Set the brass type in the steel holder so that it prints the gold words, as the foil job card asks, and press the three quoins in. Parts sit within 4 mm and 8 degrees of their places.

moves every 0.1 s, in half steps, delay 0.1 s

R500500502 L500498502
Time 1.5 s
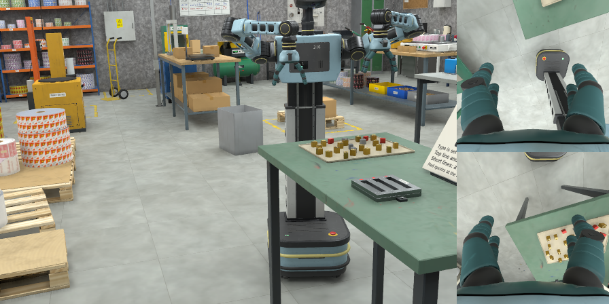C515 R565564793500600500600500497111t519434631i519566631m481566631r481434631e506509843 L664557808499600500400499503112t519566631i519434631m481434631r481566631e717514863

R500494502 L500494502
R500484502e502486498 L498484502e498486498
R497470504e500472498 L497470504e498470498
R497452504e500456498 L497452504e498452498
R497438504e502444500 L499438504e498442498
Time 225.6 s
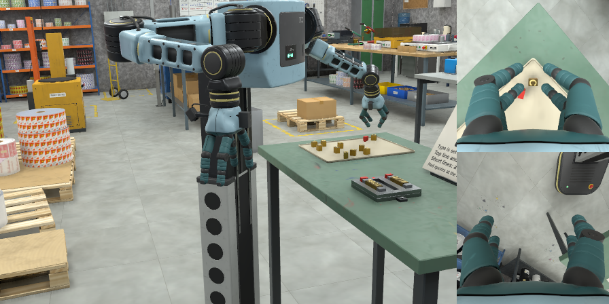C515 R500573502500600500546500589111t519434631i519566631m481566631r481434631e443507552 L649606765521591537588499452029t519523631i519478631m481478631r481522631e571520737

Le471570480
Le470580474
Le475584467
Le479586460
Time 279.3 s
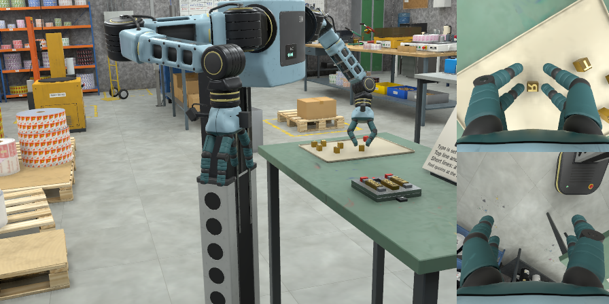C515 R500573502500600500546500589111t519434631i519566631m481566631r481434631e443506552 L624615718489590459403500526029t519522631i519478631m481478631r481522631e585505736

hold
Lt500494500i500505500m500504501r500495500
hold
Lt500494500i500505500m500504500r500495500
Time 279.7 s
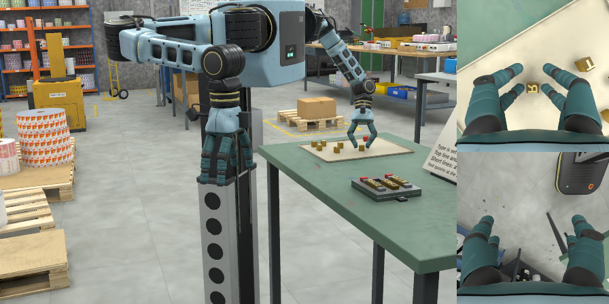C515 R500573502500600500546500589111t519434631i519566631m481566631r481434631e443506552 L624617719489591459403500526026t519521631i519478631m481479631r481521631e586506736

Lt500497499i500504499m500504499r500496499
Lt500491496i500513495m500514495r500487495
Lt500487494i500520491m500522491r500479491
Li500517493m500520492
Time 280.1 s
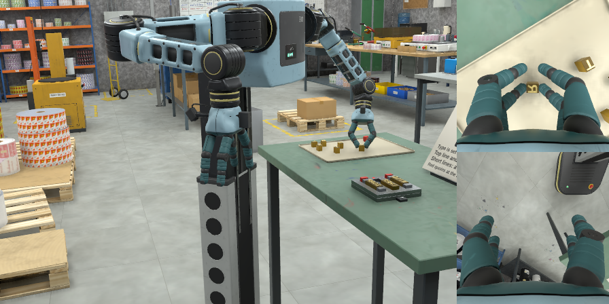C515 R500573502500600500546500589111t519434631i519566631m481566631r481434631e443506552 L624617719489591459403500526011t519514630i519486630m481483631r481516631e586506736

Lt500507504i500492504m500500501r500500501
Lt500508504m500500501r500500501
Lt500507503
Lm500502500r500498500
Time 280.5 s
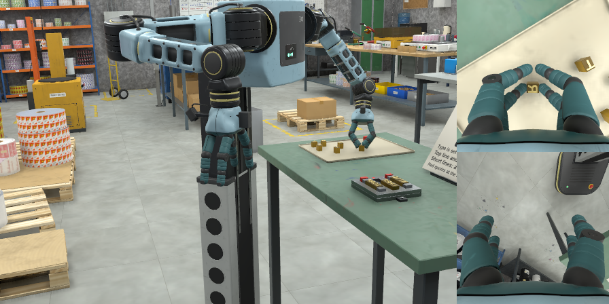C515 R500573502500600500546500589111t519434631i519566631m481566631r481434631e443506552 L624617719489591459403500526007t519513630i519489629m481483632r481517631e586506736

Lm500503499
L499490497r500497499
L499476497
L499456497m500503499r500496499e461488511
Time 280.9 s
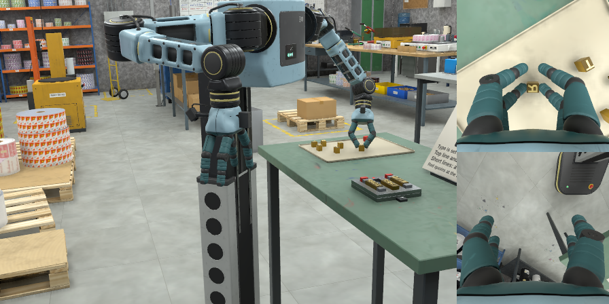C515 R500573502500600500546500589111t519434631i519566631m481566631r481434631e443506552 L624616718489591459404500526014t519515631i519485631m481483632r481517632e586505736

L498442493500504500500m500504499
L490442457499530502500r500496499
L482450417501562503500
L478464382503588503500m500505498r500495499
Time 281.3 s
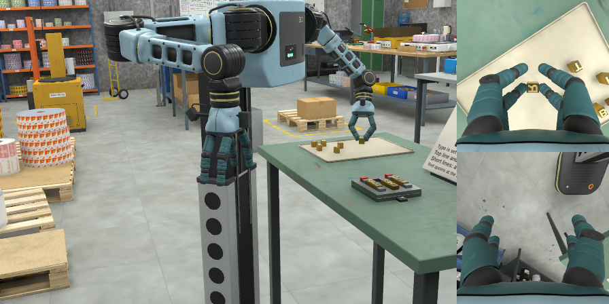C515 R500573502500600500546500589111t519434631i519566631m481566631r481434631e443507552 L623608716486591460406500533014t519515631i519485631m481483632r481517632e580503738

L477474365503600503500
L476482361503604503500
L475486360503606503500
L474488362503606503500m500505498r500494498
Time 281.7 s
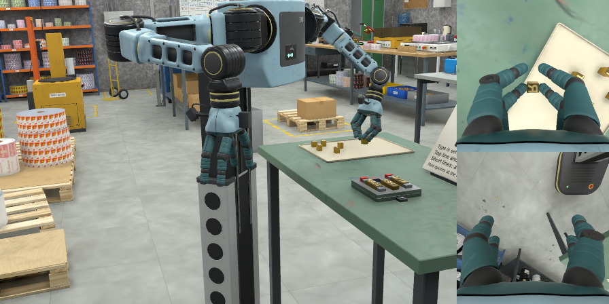C515 R500573502500600500546500589111t519434631i519566631m481566631r481434631e443507552 L619604695466591475435497576014t519515631i519485631m481483631r481517632e586503736

L475490364504606501500
L477492365504606501500m500506498
L480494364504606499500
L480496362504606499500r500494497e619554388
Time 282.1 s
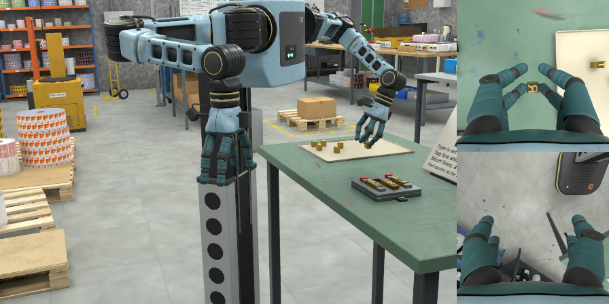C515 R500573502500600500546500589111t519434631i519566631m481566631r481434631e443507552 L616603675458591500488494599014t519515631i519485631m481483631r481517632e602509728

L482498362504604499500r500493497e614552368
L482500364505604497500e605546351
L482502364505606497500m500507498e591542336
L482502362503606497500e573536326
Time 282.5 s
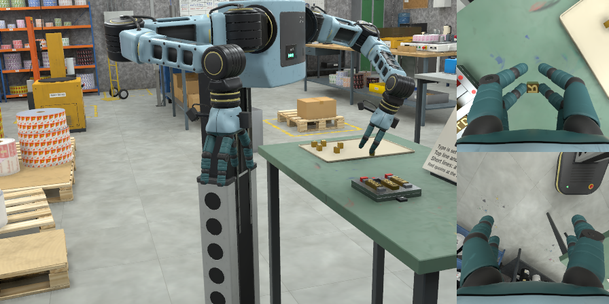C515 R500573502500600500546500589111t519434631i519566631m481566631r481434631e443507552 L613603654466590526544491590014t519515631i519485631m481483631r481516631e620518710

L484504363501606496500e553532316
L485508361501604496500m500508498r500493498
L484512363501600496500
L484516376501576496500
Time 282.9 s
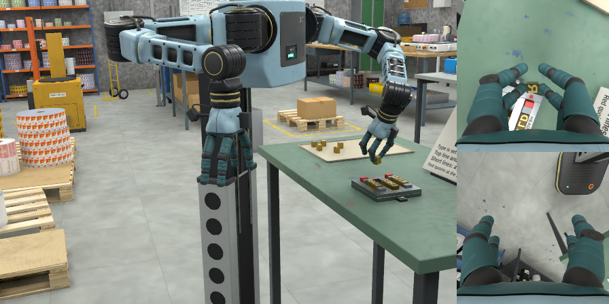C515 R500573502500600500546500589111t519434631i519566631m481566631r481434631e443507552 L612604632487590542585489551014t519515631i519485631m481483631r481516631e630523682

L485518395499548497500m500508498r500492497
L488514431
hold
L497504491m500509497
